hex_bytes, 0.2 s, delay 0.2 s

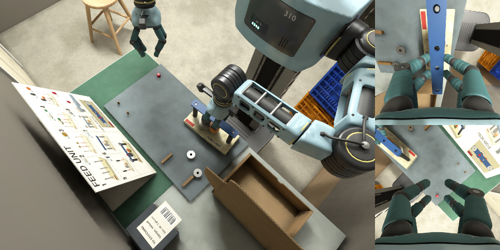R -113 601 520, 0 93 -38, -100 0 -1, 26, tips 19 -21 131, 19 21 131, -19 21 131, -19 -21 131. L 105 720 334, -1 100 1, 66 0 75, 20, tips 19 17 132, 19 -19 133, -19 -19 132, -19 18 132. Base. Camera 847, 1 92 40, 100 -1 0

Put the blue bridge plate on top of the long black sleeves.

800800800800800800C488008008008008008008008008008008008007FF7FF844800800800F2D800800800800800800800800800800800800800800800
